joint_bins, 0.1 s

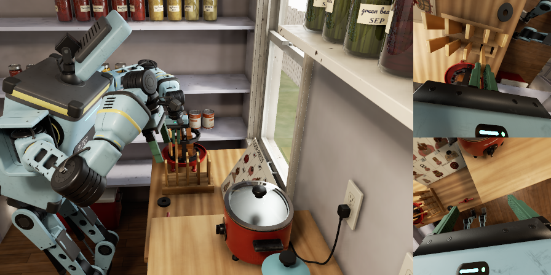R joints 115 47 -58 115 -86 115 -113, 443 -234 490, 26 0 -97, 0 -100 0, 110. L joints 111 64 -99 124 -94 82 -21, 395 287 238, -1 -2 -100, -99 -16 1, 9. Torso joints 456. Base. Camera 638 -1146 1004, -6 89 -46, 100 8 1

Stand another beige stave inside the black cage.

128 128 128 128 128 128 128 255 135 129 135 128 138 137 124 1 128 128 128 128
